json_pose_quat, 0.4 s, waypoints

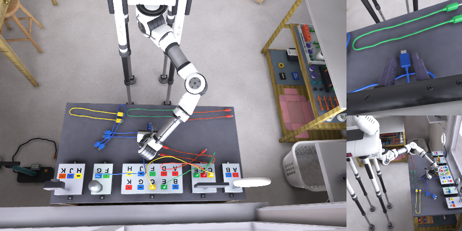R 622 -19 801, -74 9 -66, 12 99 0, 32. Base. Camera 1049 -52 1980, -38 13 -92, 8 99 10
{"arm": {"position": [0.622, -0.019, 0.801], "rotation": [0.410, -0.056, -0.910, -0.024], "gripper": 0.032}, "base": [0.000, 0.000, 0.000]}

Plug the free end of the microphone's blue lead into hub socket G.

{"arm": {"position": [0.621, -0.019, 0.797], "gripper": 0.000}}
